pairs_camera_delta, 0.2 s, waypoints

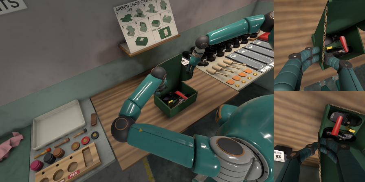R 369 -127 931, 3 62 79, -66 60 -45, 0, tips 0 -8 144, 12 6 146, -12 6 146. L 144 0 848, 18 34 92, 93 -36 -5, 0, tips 0 9 145, 12 -6 146, -12 -6 146. Base. Camera 824, -14 -70 -70

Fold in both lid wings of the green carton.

R: position x=-9 y=+29 z=-13 rotation rx=+6.7 ry=+7.4 rz=+15.2 grip=+1 thumb thumb_x=+0 thumb_y=+22 thumb_z=-13 index index_x=+0 index_y=-18 index_z=-9 middle middle_x=+0 middle_y=-17 middle_z=-9 | L: position x=+31 y=+8 z=+0 rotation rx=+5.4 ry=-10.8 rz=-11.6 thumb thumb_x=+0 thumb_y=-23 thumb_z=-14 index index_x=+0 index_y=+18 index_z=-10 middle middle_x=+0 middle_y=+17 middle_z=-8
